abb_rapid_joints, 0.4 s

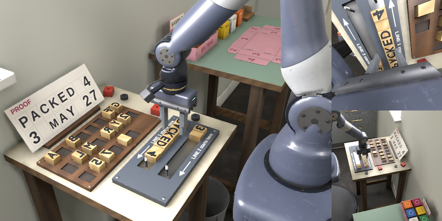R joints -5 26 114 -1 41 -84, 385 28 57, 0 -1 -100, 100 -1 0, 44. Torso joints 459. Base. Camera 37 655 607, 42 -71 -57, -86 -50 -1
MoveAbsJ [-5.1,25.8,113.8,-0.6,40.6,-84.1], vmax, fine, tool0;
g_MoveTo 43.9;
Set_torso [459.2];
Set_base [0.0,0.0,0.0];

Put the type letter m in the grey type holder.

MoveAbsJ [-12.7,34.4,98.6,-0.3,47.0,-76.7], vmax, fine, tool0;
Set_base [0.0,0.1,0.0];
